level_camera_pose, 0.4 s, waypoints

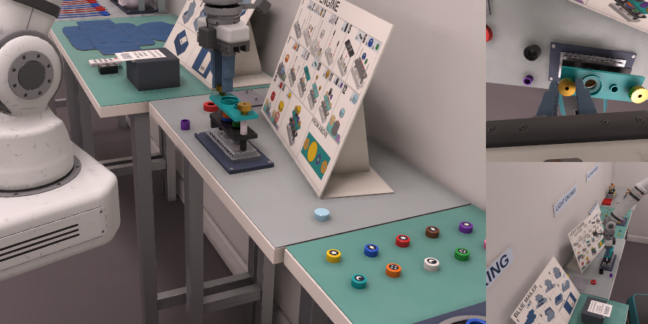R -31 359 1124, 0 100 0, 59 0 -81, 23. Base. Camera 481, 1 42 91, 100 -2 0
R492590531500600500559500419023 B500500500

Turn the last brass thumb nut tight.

R492590531500600500515500401018
